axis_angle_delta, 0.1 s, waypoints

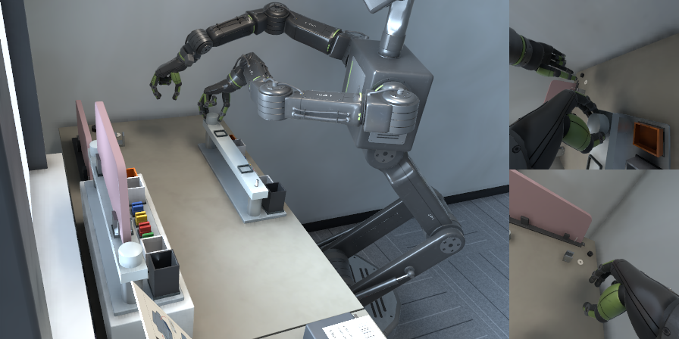R 670 -221 163, 0 0 -100, 100 -9 0, 38, tips 15 20 124, 24 74 125, 7 74 125, -10 41 66, -22 39 59. L 509 -159 129, 12 27 -96, -91 41 0, 32, tips 15 -22 124, 23 -69 125, 5 -70 125, -10 -43 56, -22 -41 51. Base. Camera 508 1351 879, -9 -84 -53, -99 4 10

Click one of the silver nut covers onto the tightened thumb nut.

right position: 0.0 0.0 0.0; rotation: -0.12 0.43 -0.89 0.4; gripper: 3.9; thumb: 0.0 -0.1 0.0; middle: 0.1 -0.1 0.0; ring: 0.0 0.0 0.0; little: 0.1 0.0 -0.1
left position: -0.1 0.1 0.0; rotation: 0.26 0.73 -0.63 0.9; gripper: 1.8; thumb: 0.7 -4.8 -2.3; index: -0.2 2.5 -0.9; middle: 0.1 2.4 -1.0; ring: 0.0 0.0 0.0; little: 0.1 0.2 0.2
base: 0.0 0.0 0.0
